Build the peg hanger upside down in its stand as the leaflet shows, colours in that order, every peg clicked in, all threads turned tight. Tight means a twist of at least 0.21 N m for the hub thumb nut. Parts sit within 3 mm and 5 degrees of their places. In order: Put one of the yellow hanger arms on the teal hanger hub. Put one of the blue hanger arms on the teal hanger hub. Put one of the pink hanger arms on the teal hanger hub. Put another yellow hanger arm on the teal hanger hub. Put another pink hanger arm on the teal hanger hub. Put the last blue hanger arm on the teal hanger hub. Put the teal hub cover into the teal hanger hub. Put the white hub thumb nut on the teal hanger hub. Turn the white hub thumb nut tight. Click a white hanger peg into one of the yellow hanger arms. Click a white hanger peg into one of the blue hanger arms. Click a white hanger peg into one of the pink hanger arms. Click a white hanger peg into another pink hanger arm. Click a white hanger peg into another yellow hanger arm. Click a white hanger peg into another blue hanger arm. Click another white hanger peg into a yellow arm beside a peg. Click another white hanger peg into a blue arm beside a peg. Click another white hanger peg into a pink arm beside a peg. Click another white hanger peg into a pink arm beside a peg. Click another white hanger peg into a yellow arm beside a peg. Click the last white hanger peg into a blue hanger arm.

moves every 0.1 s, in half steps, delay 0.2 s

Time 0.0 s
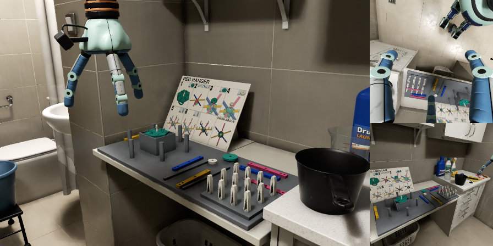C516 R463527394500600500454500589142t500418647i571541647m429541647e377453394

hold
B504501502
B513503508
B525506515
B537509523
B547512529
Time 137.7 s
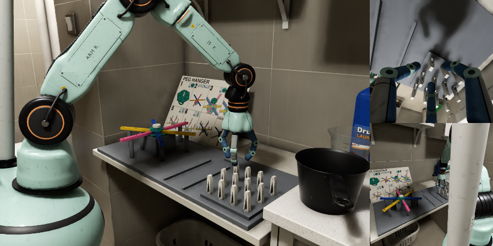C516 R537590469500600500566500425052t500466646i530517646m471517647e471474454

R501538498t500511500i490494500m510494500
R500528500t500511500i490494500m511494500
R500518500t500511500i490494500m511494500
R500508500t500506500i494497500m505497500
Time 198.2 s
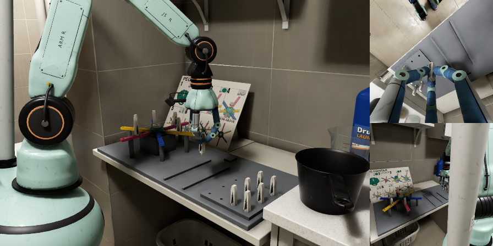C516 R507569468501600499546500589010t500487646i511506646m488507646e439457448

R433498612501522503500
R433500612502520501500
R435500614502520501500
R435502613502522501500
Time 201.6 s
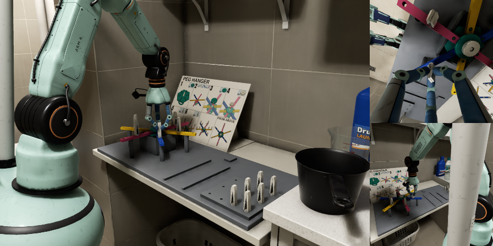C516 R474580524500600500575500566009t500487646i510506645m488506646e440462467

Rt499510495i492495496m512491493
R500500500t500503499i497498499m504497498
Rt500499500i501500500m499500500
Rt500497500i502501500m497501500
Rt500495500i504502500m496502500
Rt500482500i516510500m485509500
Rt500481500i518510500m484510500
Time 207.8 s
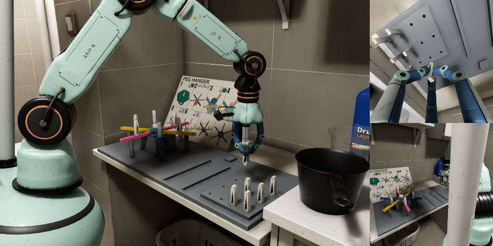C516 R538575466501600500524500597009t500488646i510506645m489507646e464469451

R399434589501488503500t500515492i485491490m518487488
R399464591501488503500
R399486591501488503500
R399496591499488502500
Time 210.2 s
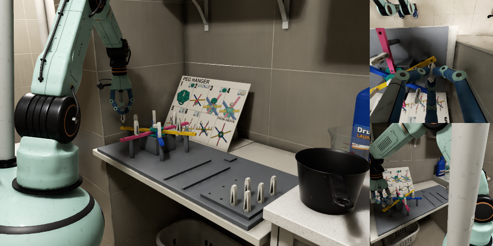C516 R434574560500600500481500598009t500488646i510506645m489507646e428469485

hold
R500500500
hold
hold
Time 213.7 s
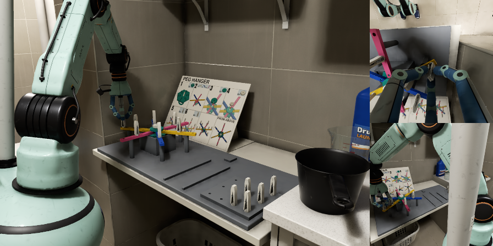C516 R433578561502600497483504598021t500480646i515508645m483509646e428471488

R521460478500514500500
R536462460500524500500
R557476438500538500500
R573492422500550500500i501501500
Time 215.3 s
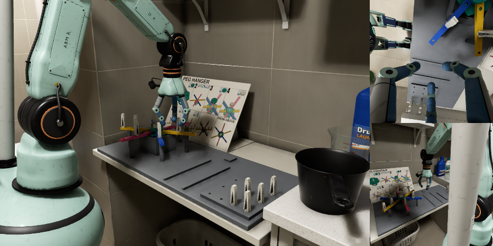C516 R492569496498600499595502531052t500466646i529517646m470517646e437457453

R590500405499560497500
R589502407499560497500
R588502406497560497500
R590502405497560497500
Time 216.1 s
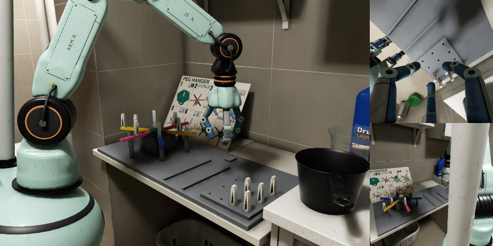C516 R530571455499600501583502444052t500466646i529517646m470517646e457464447

R547576453499530497500
R529564472499518497500
R515546488
R503530497
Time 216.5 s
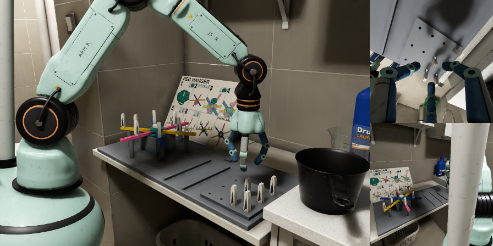C516 R541586444499600501567501425052t500466646i529517646m470517646e471472444

hold
R500504500
hold
hold
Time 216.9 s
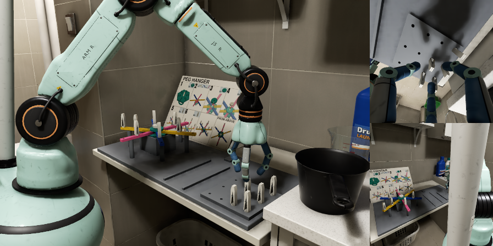C516 R541590443500600500566500425052t500466646i529517646m470517646e473474444

hold
R501518498t500511500i491494500m509494500
R503534497500498500500
R503536499t500512500i490494500m510494500
R500530500500498500500t500512500i490494500m510495500
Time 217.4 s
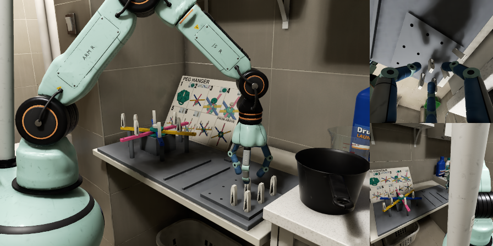C516 R542594443500600500567500425039t500473646i524514646m476514646e475475444

R500520500t500511500i490495500m510495500
R500510500t500505500i495497500m505497500
Rt500504498i493497497m507496497
Rt500503500i496498500m504498500
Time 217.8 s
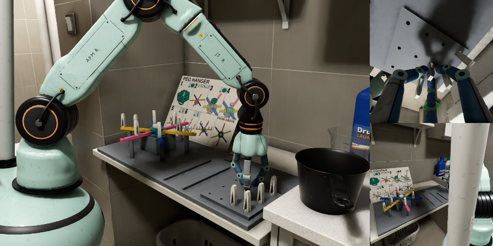C516 R542598443500600500567500426015t500486647i514508647m486508647e478477444

R500500500t500505498i494497497m506497497
Rt500510496i488493494m512493494
R500498500t500515492i481489487m519489487
R500490500
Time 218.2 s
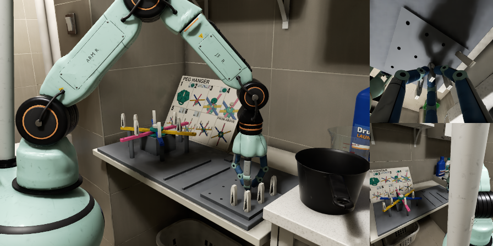C516 R542598443500600500567500426011t500488646i512507646m488507646e478477444

R499480502
R493470512500502500500
R483458528500504500500
R470430553500506500500i482491489m518491489
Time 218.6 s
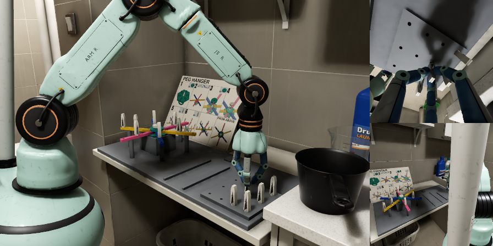C516 R541594444500600500567500426008t500489645i511506645m489506645e475475445

R457402578500508500500
R445388599499510502500
R437388613499512502500
R433406618499514502500
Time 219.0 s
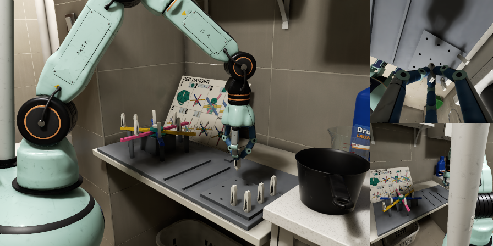C516 R532575460501600500562499422008t500489645i511506645m489506645e460465449

R432432620501514503500
R432462622501512503500
R432486622501512503500
R433498620502514501500
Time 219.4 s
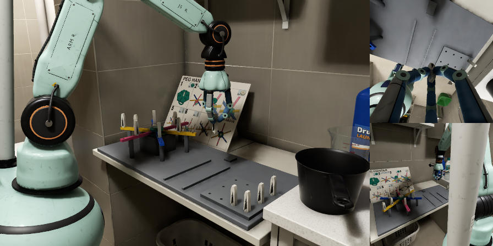C516 R518560485501600499555499416008t500489645i511506645m489506645e446460453

R433500620502514501500
R433500620502512501500
R433502620501512503500
R432502622501514503500
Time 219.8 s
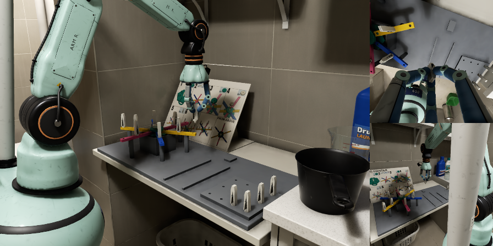C516 R503559511501600499546499411008t500489645i511506645m489506645e444461459

R434502621502514501500
R433502620502514501500
R433502620502512501500
R433502620502512501500
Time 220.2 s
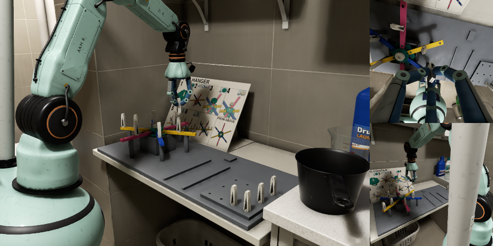C516 R489559537501600499537499407008t500489645i511506645m489506645e444465471

R432504622502514501500
R433504620502514501500
R433508618502512501500
R440526606502510501500i481492489m518492489
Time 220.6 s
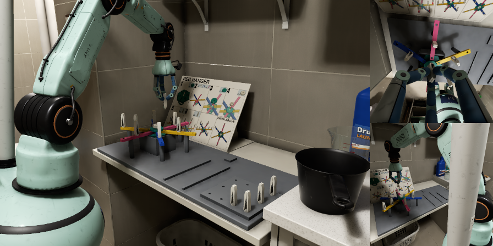C516 R474559563501600499527499404008t500489645i511506645m489506645e442474487

R451546588502510501500
R466556564502508501500
R479556539
R489542517
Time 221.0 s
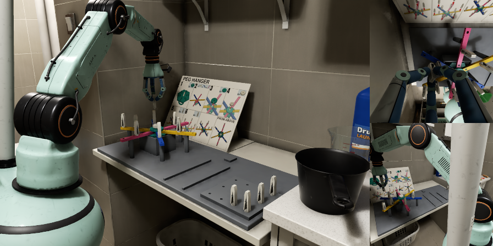C516 R463568583500600499520499402008t500489645i511507645m489507645e440487502

R499526504
hold
hold
hold
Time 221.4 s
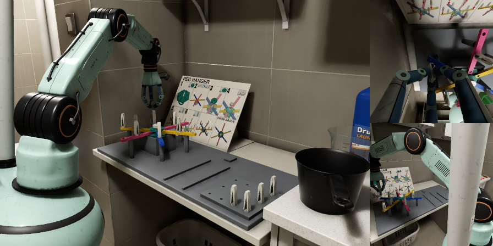C516 R462574585500600500520500402008t500489645i511507645m489507645e440490504

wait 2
R499510502
R499518504498502499500
R499518502
R500514500498500499500
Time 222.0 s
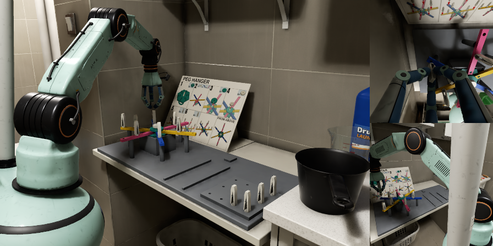C516 R462575585500600500520500402008t500489645i511507645m489507645e440491505

R498510499
R498510499
R498510499
R500512500t500511494i480492488m519492489
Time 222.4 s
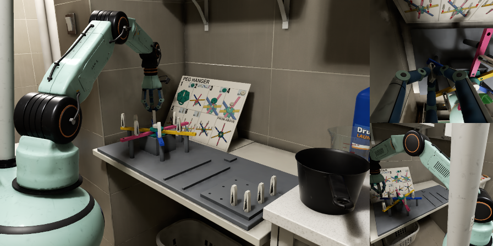C516 R462578585501600498520498402008t500489645i511507645m489507645e440492506

hold
hold
R500512500
R500516500
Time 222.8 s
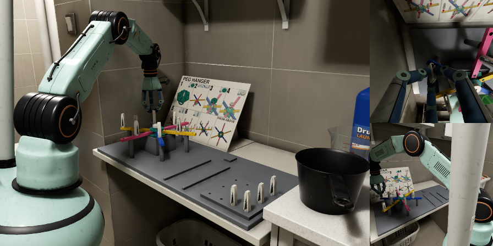C516 R462579585501600499520499402008t500490645i511507645m489506645e440492506

R500518500
R500518500
hold
hold
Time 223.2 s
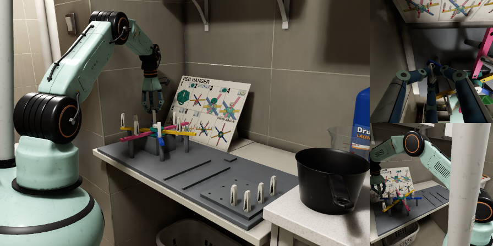C516 R462580585501600499520499402007t500490645i511507645m489506645e440493506

R500506500
R500502500t500510494i480492488m519493488
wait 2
R500502500t500505497i489496494m510496495
R500500500t500500501i499500500m500500501
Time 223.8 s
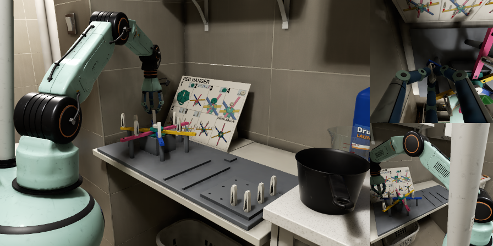C516 R462580585501600499520498402010t500489645i512507646m488507646e440493506

Rt500498500i502501500m498501500
R498498499t500496500i503502500m497502500
R498492499t500488500i509505500m491506500
R500482500t500477501i519511500m481512500
R503470499t500481501i516509501m485509501
R505462493i510506501m491505501
R512458474500498500500
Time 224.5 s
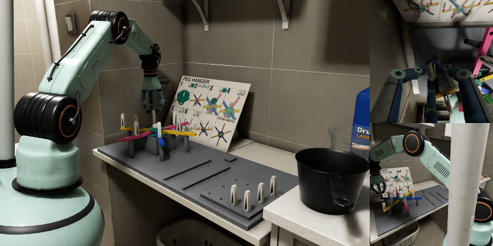C516 R462578585501600498520498402038t500473646i523514646m476514646e440491505

R520460452500496500500
R532474429500492500500
R542492409500490500500
R549500396500490500500
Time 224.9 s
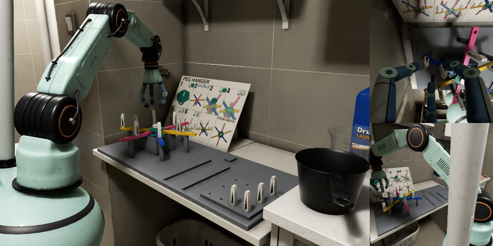C516 R465569578501600499522499402052t500466646i530517647m471517647e441482496

R551500389500490500500
R550498386498490499500
R551498384497490501500
R552500387497488501500
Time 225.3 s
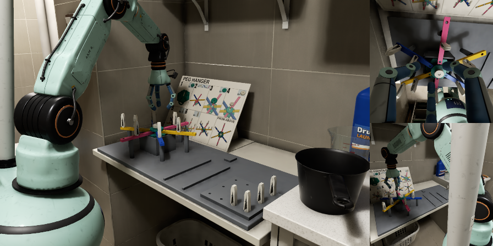C516 R476569555501600500530500404052t500466646i530517647m471517647e443470480

R551500389500488500500
R551500389500490500500
R552500387498490499500
R552500387498488499500
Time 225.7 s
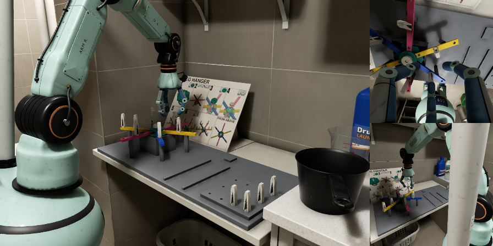C516 R487569530500600500538500407052t500466646i530517647m471517647e443463466

R552500387498488499500
R553498385498490499500
R553500385498490499500
R553500385498488499500
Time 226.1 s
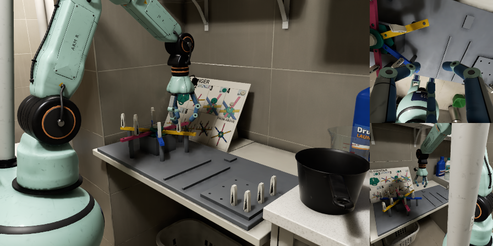C516 R498569505500600500545500411052t500466646i530517647m471517647e442459456

R551500389498488499500
R553500390498488499500
R555500386498490499500
R553500385498490499500
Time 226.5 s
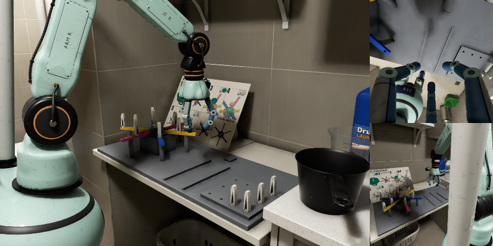C516 R510569477500600501554501416052t500466646i530517647m471517647e443458450

R552502387498488499500
R554512388498488499500
R553528391497490501500
R548554403498492499500
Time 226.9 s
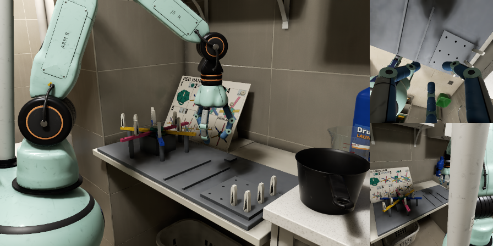C516 R520569455500600501560501420052t500466646i530517647m471517647e449460446

R540574419498492499500
R527574444498494499500
R516562468
R507546486
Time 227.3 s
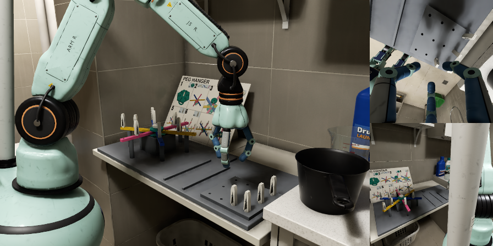C516 R529581435499600501565501424052t500466646i530517647m471517647e463466441

R503528497
hold
R502504501
hold
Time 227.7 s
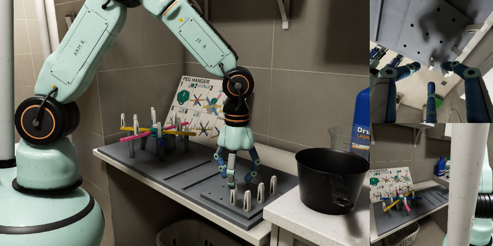C516 R530590433500600500565501424052t500466646i530517647m471517647e467469440

R500500500
hold
hold
R500518500500496500500t500505501i495497500m505497500
R499534502500494500500t500511501i490494500m511494500
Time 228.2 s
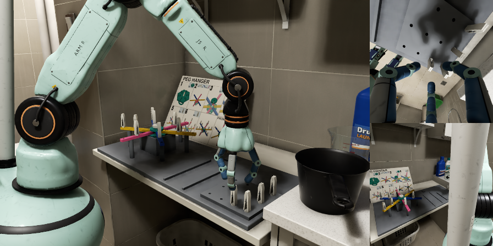C516 R531590433500600500565500424052t500466646i530517647m471517647e467469440

R499536502t500511500i489494500m511494500
R498528499t500513500i489494500m511494500
R498520499t500513500i489494500m511493500
R500510500t500502499i497498499m503498499
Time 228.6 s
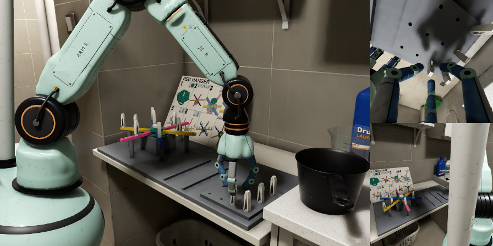C516 R530597433500600500567500426028t500478647i519512647m481511647e471472440

Rt500507497i490494495m510494495
Rt500503499i497498499m503498499
Rt500510497i490494496m510494496
Rt500514494i485491491m516491491
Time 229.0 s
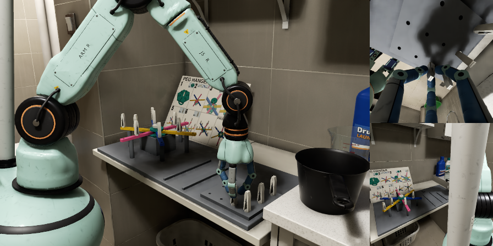C516 R530598433500600500567500426013t500484645i513507645m488507645e472472440

Rt500516492i480488487m520489487
R500490500
R499480502i481489488
R495470513500496500500
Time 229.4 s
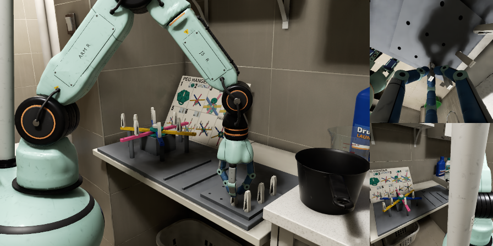C516 R530598433500600500567500426010t500487646i512507645m490506646e471472440

R493458530500490500500
R488428557500482500500
R480404582500474500500
R475396608500466500500
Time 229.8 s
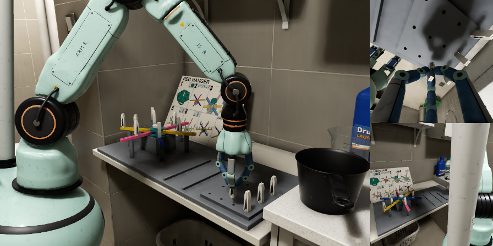C516 R529590437500600500571500429009t500487646i512507645m490506645e464467443

R472408622499460502500
R471436630501458503500
R471468630501460503500
R471488632502458501500
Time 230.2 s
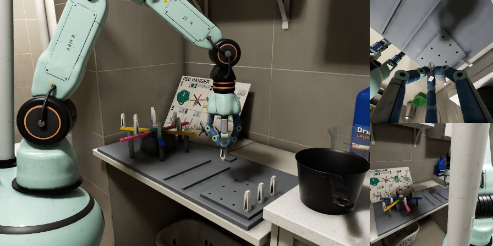C516 R524569461501600499587499451009t500487646i512507645m490506645e450461449

R470498629502458501500i480490488m519491488
R471500630502460501500
R471502632502458501500
R471502630501458503500
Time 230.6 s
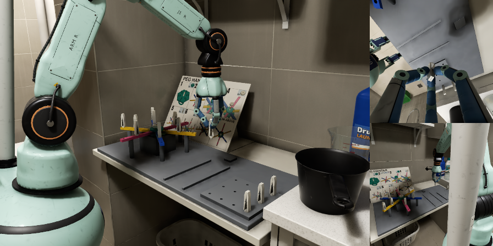C516 R517566489500600499598499480009t500488646i512507646m490506645e450462457

R471502632501458503500
R471502632502458501500
R469502631502458501500
R469502631502460501500
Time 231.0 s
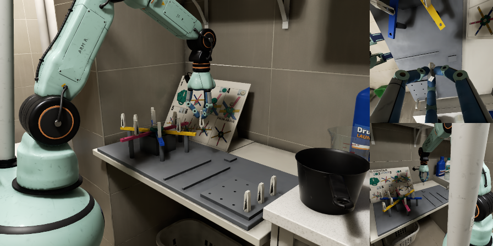C516 R511566518500600499599500511009t500488646i512507646m490506646e452468468

R471504630504460501500
R471504630504458501500
R473504626502460501500
R473506614503464499500
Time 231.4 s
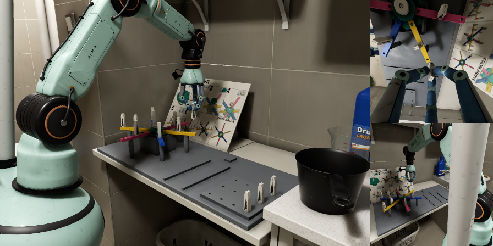C516 R505566546500600499591501540009t500488646i512507646m490506646e455478484

R477510598503468499500
R484524567502478501500
R492536540502488501500i479491488
R498532518
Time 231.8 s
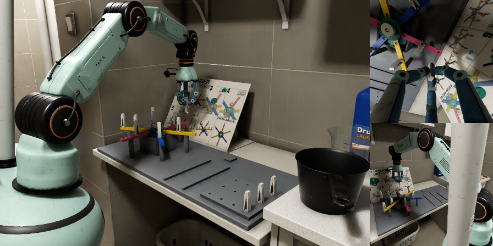C516 R499568569500600499578500562009t500488646i512507646m490506646e455491497

R500522504
hold
R500504500
hold
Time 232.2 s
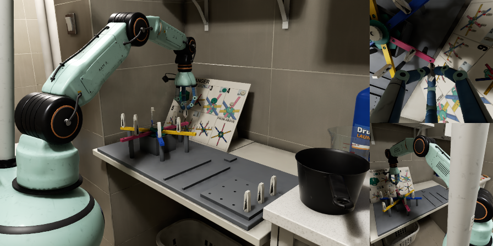C516 R499574573500600500576500565009t500488646i512508646m490506646e456494499

R500500500500498500500
hold
hold
hold
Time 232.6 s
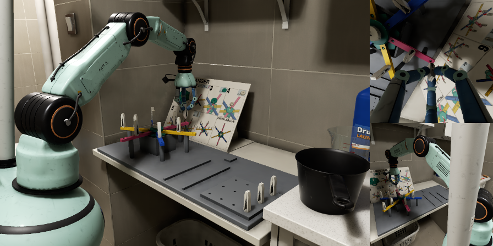C516 R499574573500600500575500566009t500488646i512508646m490506646e456494499

R499508497500502500500i479490487m520492488
R497514497501504503500
R499514497
R500512500
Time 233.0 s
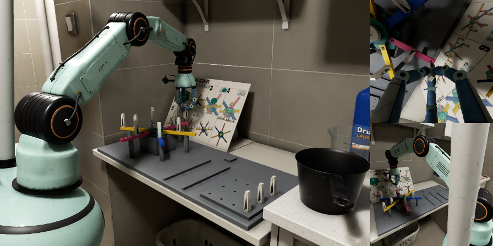C516 R498576573499600500576500565009t500488646i512508646m490507646e456494499

R500510500
R503510499
R503510499
R500512500
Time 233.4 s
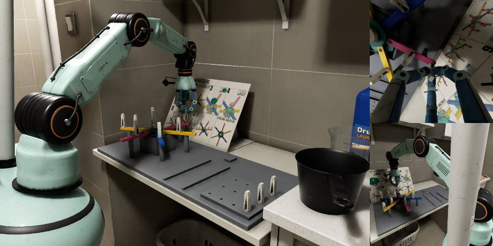C516 R499578572499600501577500564009t500488645i512508646m490507646e457494499

hold
hold
hold
R500512500
R500516500t501512493i479491487
